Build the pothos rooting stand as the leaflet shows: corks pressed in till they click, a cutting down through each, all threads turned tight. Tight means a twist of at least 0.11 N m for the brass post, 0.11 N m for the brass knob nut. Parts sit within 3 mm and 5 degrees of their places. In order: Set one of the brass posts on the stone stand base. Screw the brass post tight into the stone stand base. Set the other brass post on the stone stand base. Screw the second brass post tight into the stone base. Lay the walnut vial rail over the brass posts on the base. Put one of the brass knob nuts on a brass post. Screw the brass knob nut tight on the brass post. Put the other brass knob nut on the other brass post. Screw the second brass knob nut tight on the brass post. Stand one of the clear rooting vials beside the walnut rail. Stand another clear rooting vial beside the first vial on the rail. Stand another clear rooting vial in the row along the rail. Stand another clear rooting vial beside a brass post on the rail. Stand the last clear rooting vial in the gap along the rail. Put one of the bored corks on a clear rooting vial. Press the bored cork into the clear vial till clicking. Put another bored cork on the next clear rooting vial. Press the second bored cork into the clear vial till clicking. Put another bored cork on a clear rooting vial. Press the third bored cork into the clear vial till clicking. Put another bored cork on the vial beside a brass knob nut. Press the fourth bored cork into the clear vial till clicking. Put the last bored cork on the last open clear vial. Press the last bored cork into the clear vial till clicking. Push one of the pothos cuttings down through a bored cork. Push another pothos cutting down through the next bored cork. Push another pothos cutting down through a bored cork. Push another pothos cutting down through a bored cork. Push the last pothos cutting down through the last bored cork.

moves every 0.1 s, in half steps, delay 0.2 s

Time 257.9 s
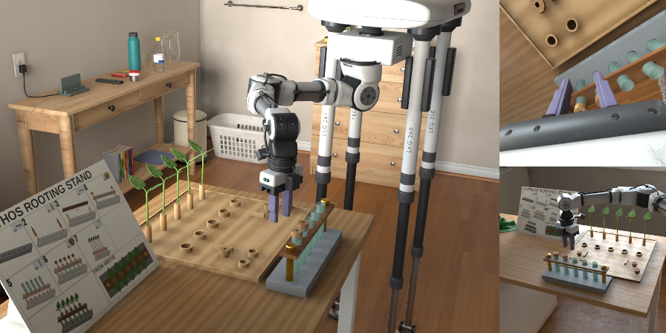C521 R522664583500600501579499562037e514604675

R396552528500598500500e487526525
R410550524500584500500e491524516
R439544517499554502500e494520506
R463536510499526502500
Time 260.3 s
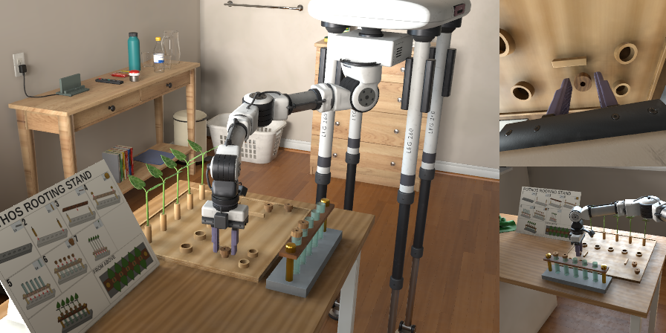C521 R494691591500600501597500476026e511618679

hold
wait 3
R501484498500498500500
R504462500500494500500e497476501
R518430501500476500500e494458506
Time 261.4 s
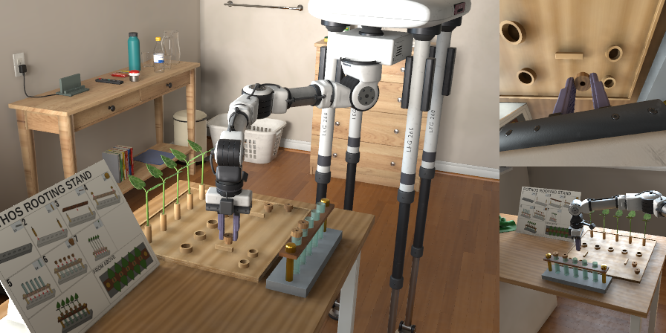C521 R498676591499600501600501499024e510608681

R617430497500408500500e505460498
R624444497500408500500e510468485
R626452498501410498500e513480480
R620462497501420498500e516484475
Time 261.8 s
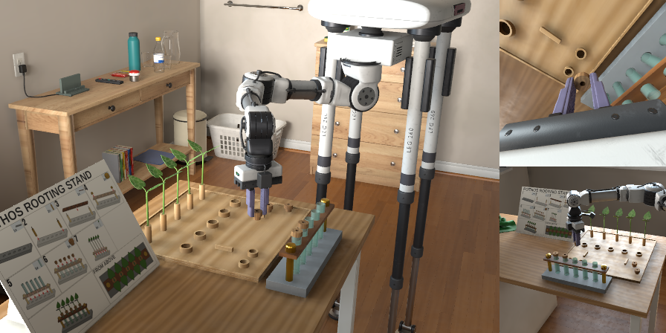C521 R520660590499600500581501558024e511601681

R606472498500434500500e516486475
R578490499500458500500
R548504499500482500500
R522508498501496498500
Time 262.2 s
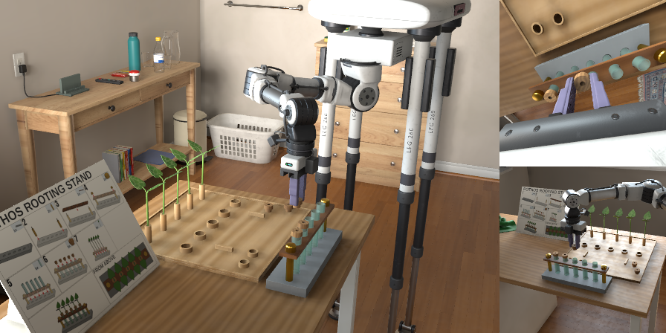C521 R543653590499600500541500591024e514598676

hold
hold
hold
R497516501
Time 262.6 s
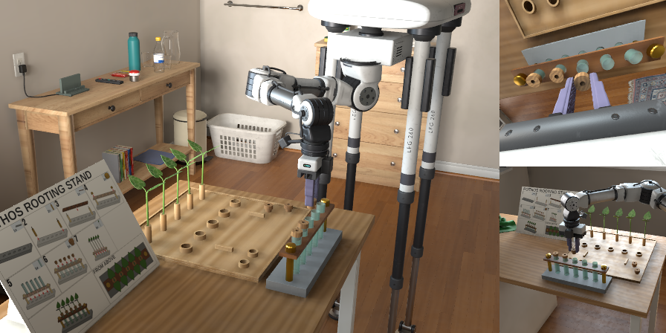C521 R547654590500600501537500593024e515599675

R497532501
R497542501
R497538501
R500534500
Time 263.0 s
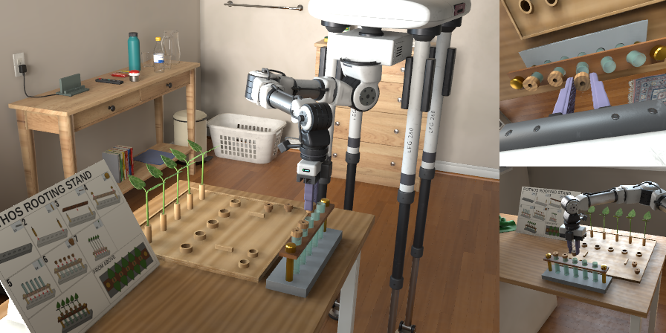C521 R547659590500600501537499593024e514602675

R500528500
R500516500e500502500
hold
hold
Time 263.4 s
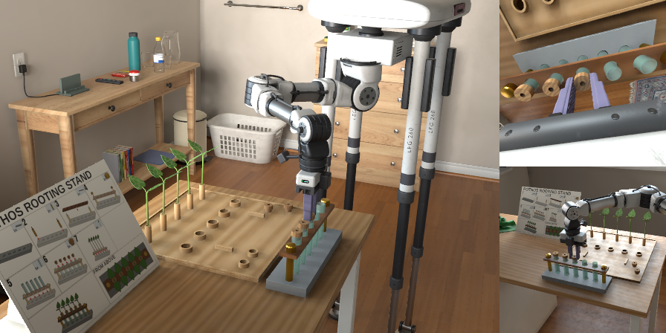C521 R547664590500600500537500593024e514604675

hold
R500506500500500500510
R500506500500500500509
hold
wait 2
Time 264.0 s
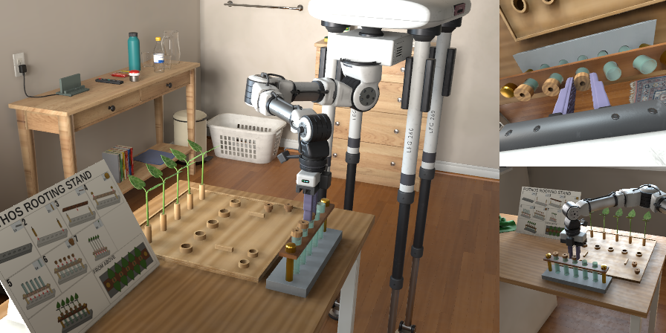C521 R547664590500600500537500593024e514604675

hold
R500496500
R500488500
R498480499
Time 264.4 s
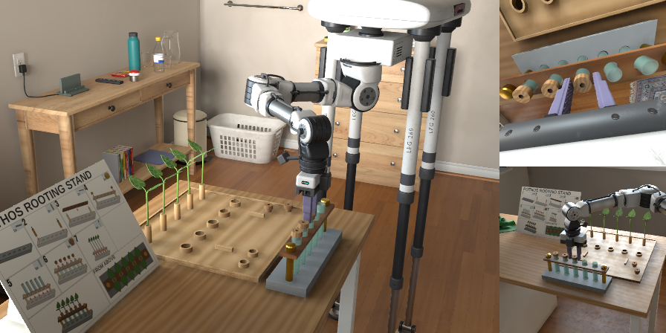C521 R547665590500600500537500593033e514604675

R500474500
R500476500
R500486500
hold
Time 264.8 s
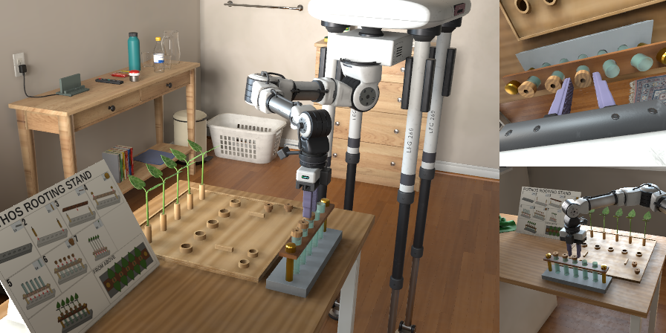C521 R547660590500600500537500593033e514602675

hold
R500500500500500500479
hold
hold
hold
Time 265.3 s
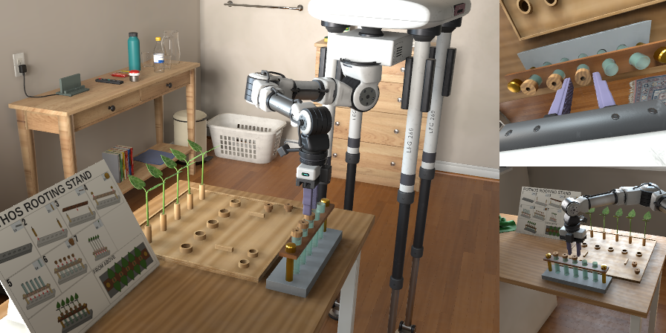C521 R546660590500600500537500593032e514602675

hold
hold
R500502500
R500512500
R500524500
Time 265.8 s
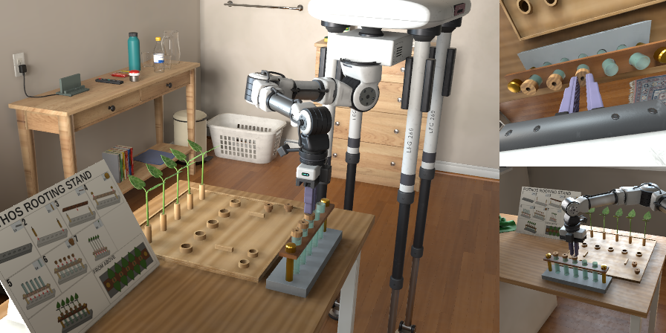C521 R546660590500600500537500593012e514602675

R500530500
R499532502e499510497
R499534502e499506502
Re499506502
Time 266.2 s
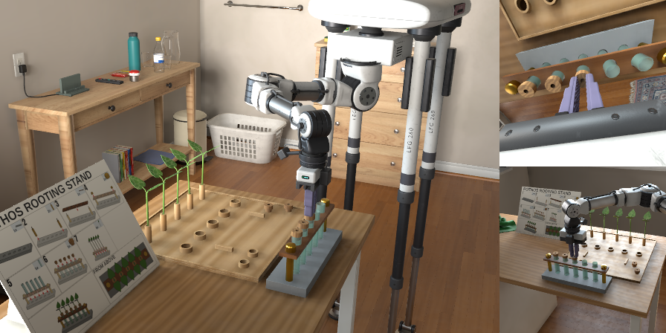C521 R547662590500600500537501593012e514603675

hold
R498532499
hold
R500524500
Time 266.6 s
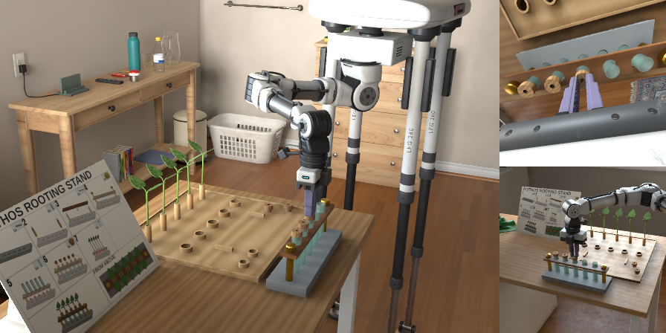C521 R547662590500600499537501593012e514602675

R500510500
R497496505501498498525
R493484517
R484482542500494500500
R475492571500484500500
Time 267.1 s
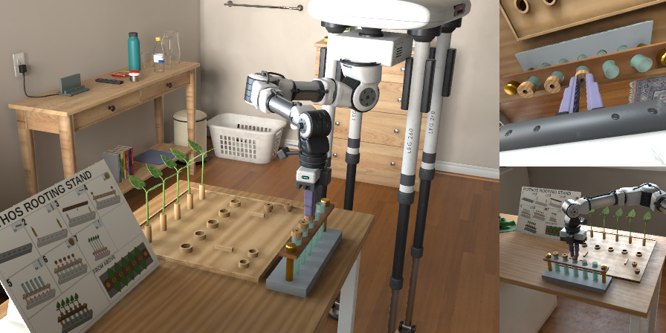C521 R546661591500600500536500593012e513602676

R466508597500472500500e460502590
R461520611500464500500e460506608
R460526617502460501500e465510615
R460530620502460501500e472514623
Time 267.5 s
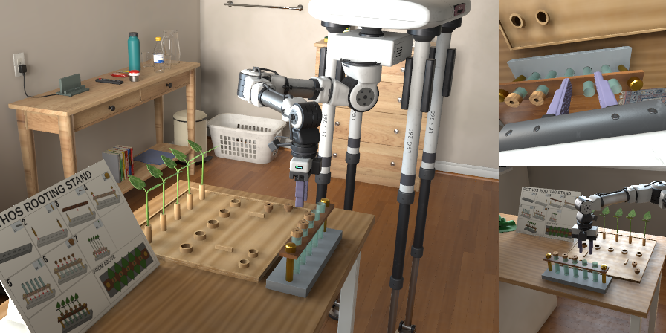C521 R540661609500600500520500598037e506602694

R459532619502458501500e481516624
R459534619502458501500e490516629
R460534617502458501500e499520629
R460536617503460499500e508520627
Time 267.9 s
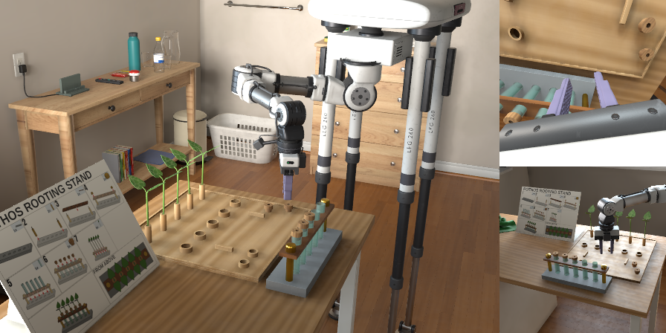C521 R532667633499600500491500600037e502605719

R461538611503462499500e517516625
R464542604500468500500
R472540581500476500500
R481532551
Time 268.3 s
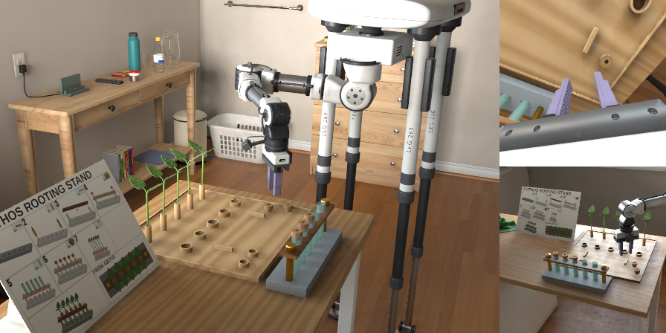C521 R524675655500600500465500594037e506609744

R491522525502496501500
R497512510
hold
R500500500
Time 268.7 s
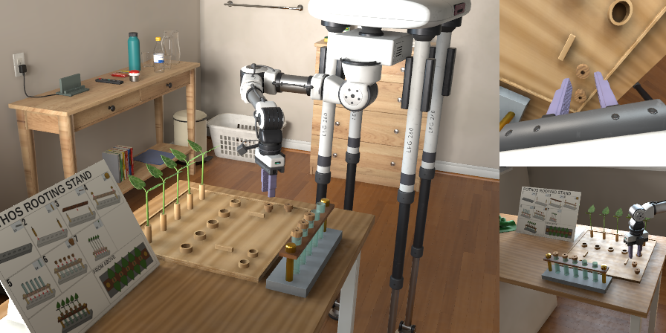C521 R522680663500600500460500592037e508612752

hold
R501504498
R501514498
R504528497
R502544496
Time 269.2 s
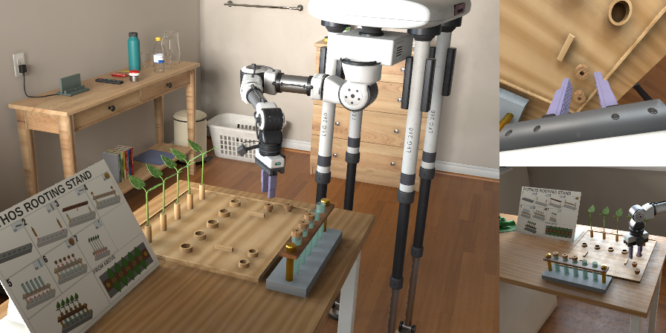C521 R522681662500600500460500592037e508612752

R501546498
R500538500
R500522500
R500512500
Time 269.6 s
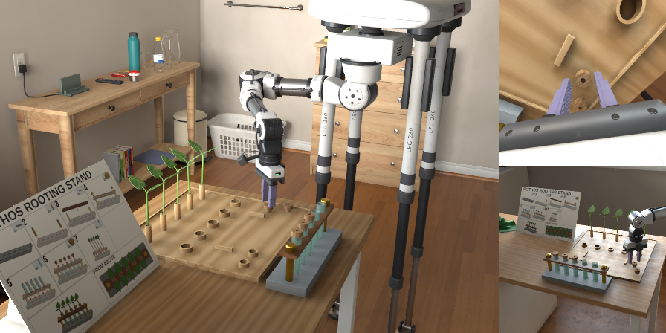C521 R522690662500600500460500592037e508617751

hold
hold
R500500500500500500463
hold
hold
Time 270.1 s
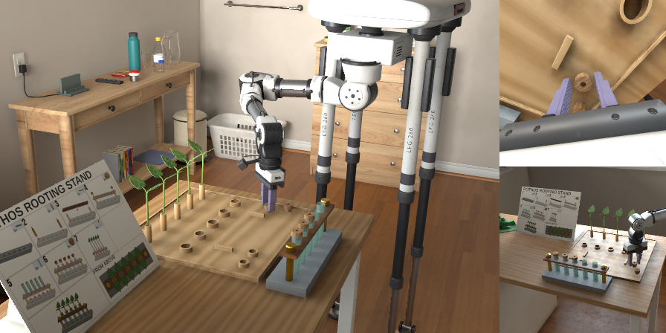C521 R522691662500600500460500592037e508618751

hold
hold
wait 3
R503484495
R509466487500502500500e494480490
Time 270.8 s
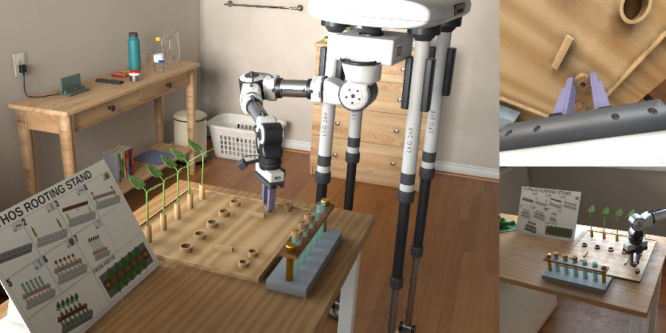C521 R522691662500600500460500592024e508618751

R525446466500514500500e486472458
R541434440500528500500e478472431
R555428419501538498500
R561426408499546497500
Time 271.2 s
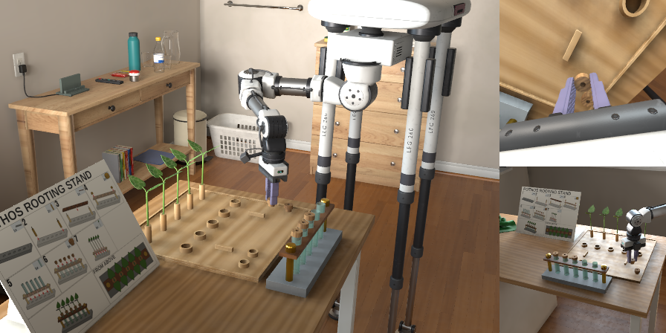C521 R527681655499600500469500595024e505613743

R565430405498550499500e488466380
R565430405500550500500e496460377
R567432405500550500500e506456376
R568434403499548497500e515458379
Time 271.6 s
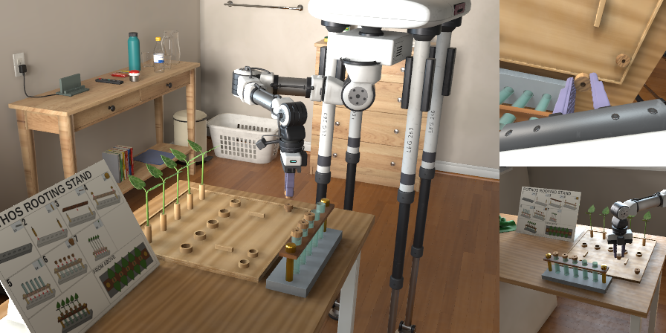C521 R539667637500600500502500600024e502607719

R564442407498544499500
R557452415498536499500
R542476439500524500500
R526494460
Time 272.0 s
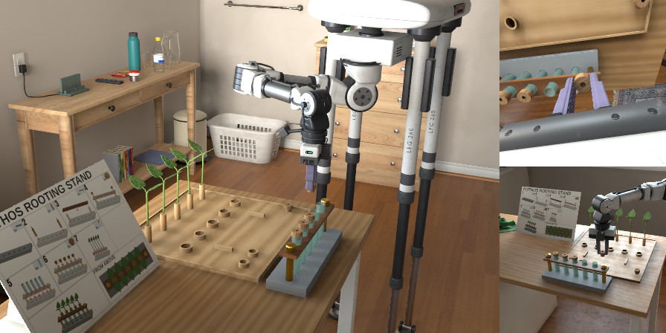C521 R553654616500600500534500594024e506599696

R512504482
R503502495498500499500
hold
hold
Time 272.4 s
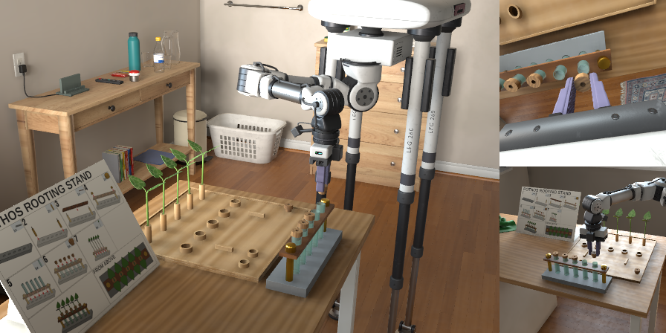C521 R556654613500600500536500593024e508599690

R499516502
R499532502e497510501
R499542502e497514501
R499538502e497516501
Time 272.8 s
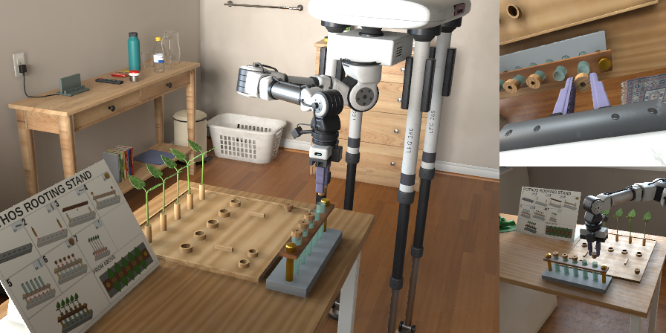C521 R556657613500600500536500593024e507600690

R499536502e497518501
R500528500e498514499
R500516500e500506500
R502506501
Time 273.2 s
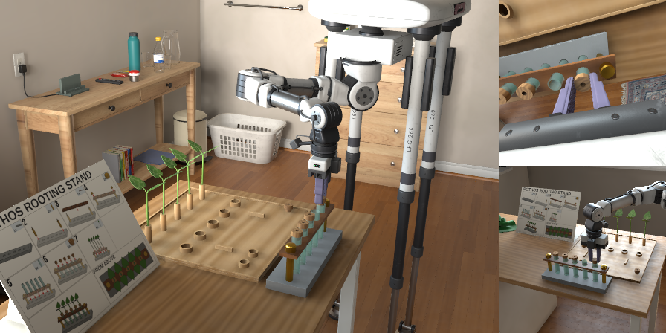C521 R556664613500600500536500593024e507603690

hold
hold
R500506500500500500510
R500506500500500500509
hold
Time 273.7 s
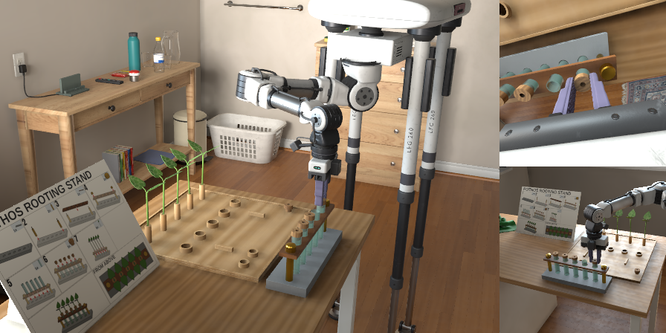C521 R556664613500600500536500593024e507603690

hold
R500498500
R500488500
R500478500
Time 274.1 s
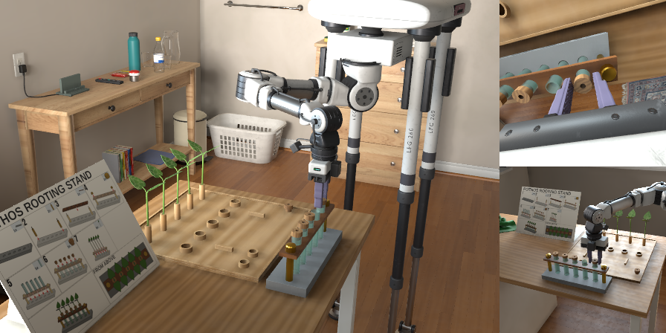C521 R556665613500600500536500593033e507604690

R498474499
R498476499
R500484500
hold
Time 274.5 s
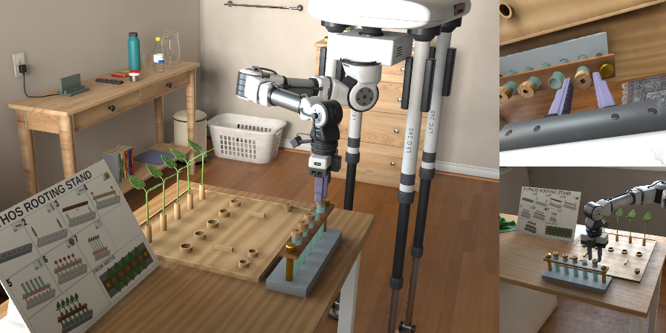C521 R555660613500600500536500593033e507602690

hold
R500502500500500500479
hold
R500500500
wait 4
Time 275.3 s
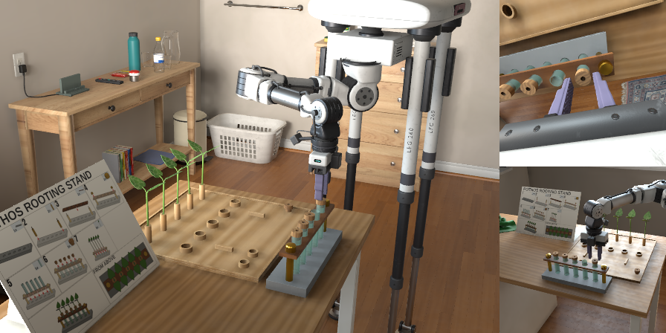C521 R556660613500600500536500593033e507601690

hold
hold
hold
R500502500
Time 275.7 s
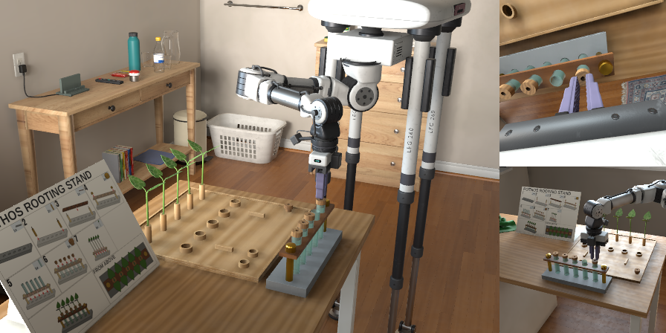C521 R556660613500600500536500593012e507601690

R500512500
R500524500
R500530500
R500530500e498510499
R500532500e500506500
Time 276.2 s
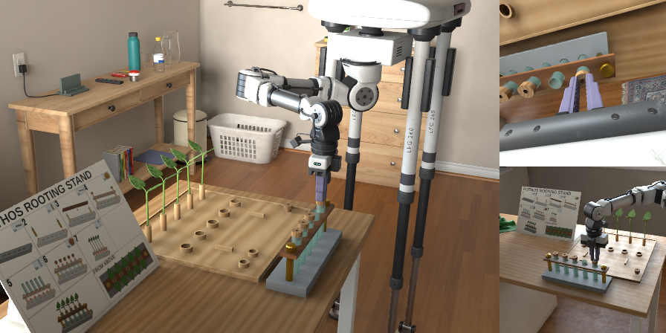C521 R556662613500600499536500593012e507603690

Re500506500
R497532501
hold
hold
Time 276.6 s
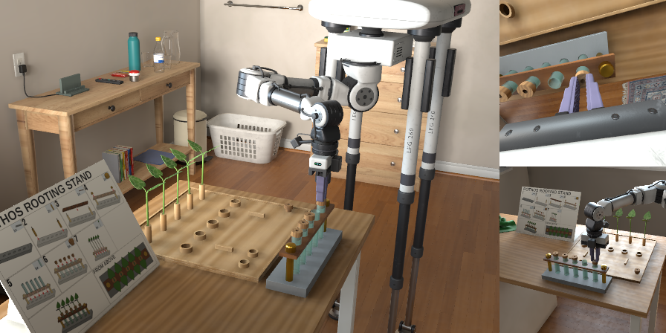C521 R556662613500600499536501593012e507602690

hold
R498516499
R499500502503500499525
R496490512
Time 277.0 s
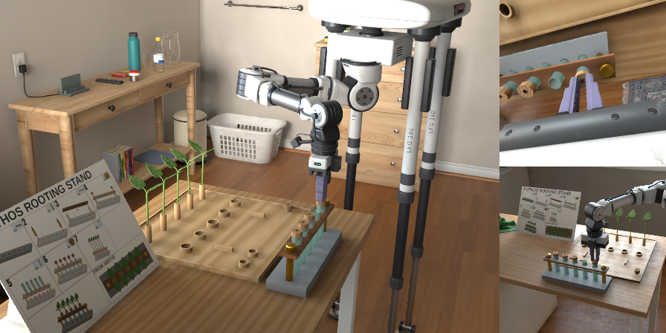C521 R556662613500600499536501593012e507602691

R488482530
R477490563
R467512591e477504592
R462532609e478512616
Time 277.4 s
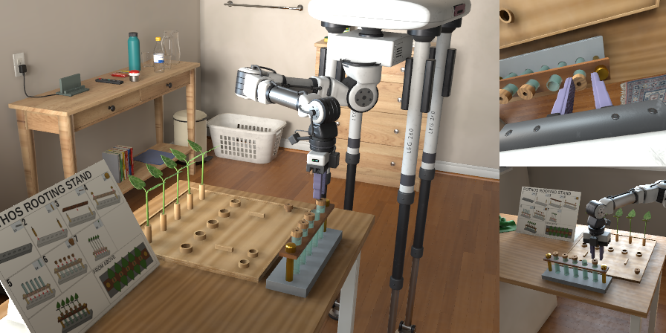C521 R553660620500600500536500593037e505602697

R458540616e486518627
R459546619e495522636
R458548616502500501500
R462552609
